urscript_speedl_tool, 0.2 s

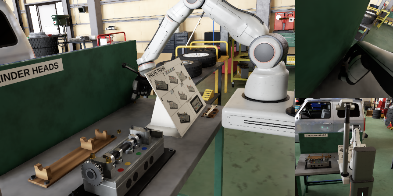R -108 453 1449, -37 93 4, 20 4 98, 11, tips 24 43 155, 25 90 156, 9 62 105, -14 57 94, -30 56 84. Base. Camera 476, -2 29 96, 100 6 0

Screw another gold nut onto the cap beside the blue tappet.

speedl(in_tool([-0.014, 0.016, 0.025, -0.03, 0.00, 0.08]), a=5)
rq_move(234)
set_thumb([0.000, 0.000, 0.000])
set_index([0.000, 0.000, 0.000])
set_middle([0.000, 0.000, 0.000])
set_ring([0.000, 0.000, 0.000])
set_little([0.000, 0.000, 0.000])
set_base([0.000, 0.000, 0.00])
